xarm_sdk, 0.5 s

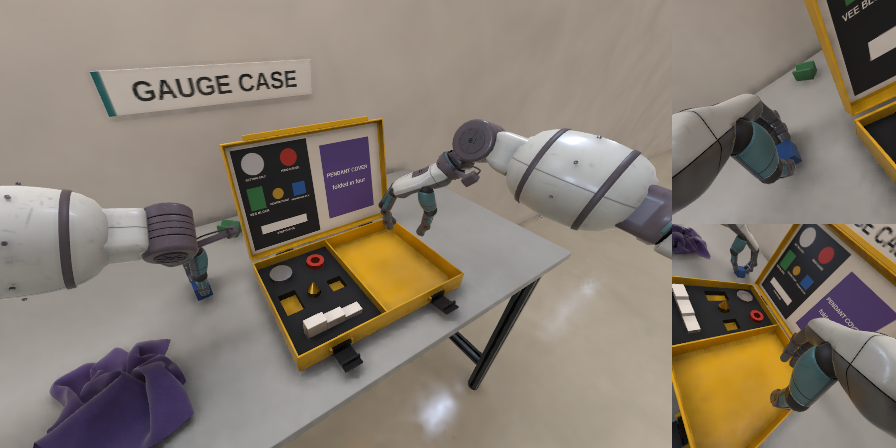R 829 -180 131, 0 -1 -100, 44 90 -1, 55, tips 22 20 153, 30 96 154, 6 96 154. L 726 321 40, 0 0 -100, -82 -57 0, 33, tips 22 -32 153, 33 -85 154, 9 -85 154. Base. Head 0 35. Camera 237 -1 545, 82 0 -57, -1 -100 0
right.set_servo_cartesian([828.5, -179.9, 131.5, -179.3, 0.2, 154.2])
right.set_gripper_position(395)
right.move_thumb(21.6, 20.3, 153.4)
right.move_index(29.8, 95.8, 154.4)
right.move_middle(5.8, 96.1, 154.3)
left.set_servo_cartesian([725.5, 321.4, 40.4, 179.8, 0.1, -55.3])
left.set_gripper_position(234)
left.move_thumb(21.7, -32.1, 152.6)
left.move_index(33.3, -85.2, 154.2)
left.move_middle(9.1, -85.4, 153.8)
base.move(0.0, 0.0, 0.0)
head.move(-0.3, 34.7)

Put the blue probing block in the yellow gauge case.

right.set_servo_cartesian([828.4, -179.9, 131.8, -179.3, 0.2, 154.2])
right.move_thumb(21.6, 20.2, 153.4)
right.move_index(29.8, 95.4, 154.8)
right.move_middle(5.8, 95.7, 154.4)
left.set_servo_cartesian([725.4, 321.5, 87.8, 179.8, 0.1, -55.3])
left.set_gripper_position(114)
left.move_thumb(22.7, -50.4, 148.2)
left.move_index(32.2, -74.9, 152.0)
left.move_middle(8.6, -75.1, 150.6)
